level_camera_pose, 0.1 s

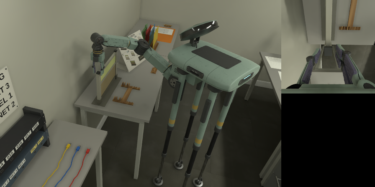R -235 891 1448, 0 100 1, 97 0 -23, 46. Base. Camera 1188, 5 59 80, 100 -8 0
R441723612500600501597500477046 B500500500

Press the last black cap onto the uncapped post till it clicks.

R441721612
